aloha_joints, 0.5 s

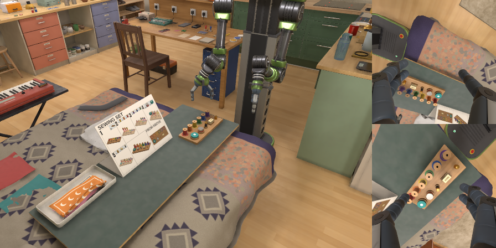R joints -22 10 107 -35 -98 -123, 527 -104 209, 0 3 -100, -70 72 3, 100, tips 0 -59 146, 12 58 147, -12 58 147. L joints -2 5 122 -14 -89 -162, 517 231 257, 1 0 -100, 94 34 1, 100, tips 0 59 146, 12 -58 146, -12 -58 146. Torso joints 615. Base. Camera 1828 671 1042, -68 -47 -56, -56 83 -1
[-0.038, 0.088, 2.129, -0.242, -1.546, -2.834, 0.79, 0.000, 0.059, 0.146, 0.012, -0.058, 0.146, -0.012, -0.058, 0.146, -0.383, 0.182, 1.861, -0.612, -1.702, -2.142, 0.79, 0.000, -0.059, 0.146, 0.012, 0.058, 0.147, -0.012, 0.058, 0.147, 0.615, 0.000, 0.000, 0.000]

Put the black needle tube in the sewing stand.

[-0.038, 0.088, 2.129, -0.242, -1.546, -2.834, 0.79, 0.000, 0.059, 0.146, 0.012, -0.058, 0.147, -0.012, -0.058, 0.147, -0.272, 0.080, 2.122, -0.540, -1.710, -2.437, 0.79, 0.000, -0.059, 0.146, 0.012, 0.058, 0.147, -0.012, 0.058, 0.147, 0.615, 0.000, 0.000, 0.000]
